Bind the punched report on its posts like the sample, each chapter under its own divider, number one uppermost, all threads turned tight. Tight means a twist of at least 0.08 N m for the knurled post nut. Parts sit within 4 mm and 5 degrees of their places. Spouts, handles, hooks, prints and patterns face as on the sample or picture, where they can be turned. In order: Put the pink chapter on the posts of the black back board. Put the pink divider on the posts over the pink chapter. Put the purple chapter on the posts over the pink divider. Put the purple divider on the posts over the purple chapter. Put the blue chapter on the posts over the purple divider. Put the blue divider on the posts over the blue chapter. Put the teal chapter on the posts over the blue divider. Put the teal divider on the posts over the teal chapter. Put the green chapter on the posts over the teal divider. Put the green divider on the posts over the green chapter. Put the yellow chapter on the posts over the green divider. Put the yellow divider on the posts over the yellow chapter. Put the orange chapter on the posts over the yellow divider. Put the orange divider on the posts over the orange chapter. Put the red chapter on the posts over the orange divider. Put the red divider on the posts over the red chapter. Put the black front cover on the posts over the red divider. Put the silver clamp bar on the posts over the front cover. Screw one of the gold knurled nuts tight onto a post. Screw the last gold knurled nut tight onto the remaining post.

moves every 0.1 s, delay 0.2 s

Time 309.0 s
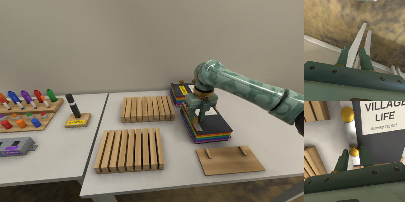C537 R543602350500600501592500540032e597558303 L450670272518595523403521488029e436615186 E488537

R500499500500490500500
R501499500500521500500
R501499500500543500500
R501499500500552500500
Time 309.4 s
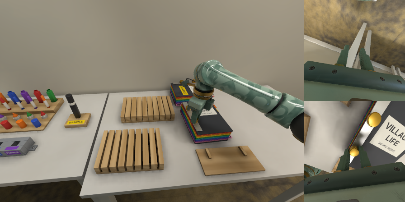C537 R543602350500600500572500569024e597559303 L450670272518595523403521488029e436615187 E488537

R501499500500555500490
R501499500500556500500
R501499500500556500500
R501499500500556499500
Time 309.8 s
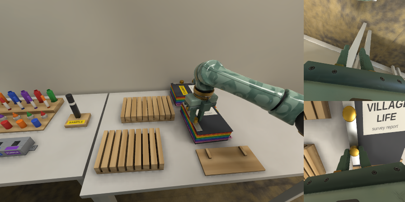C537 R543602350500600500600500505024e598555303 L450670272518595523403521488029e436615186 E488537

R501500500500556499500
R501500500500556500500
R501500500500556500500
R501500500500555499500
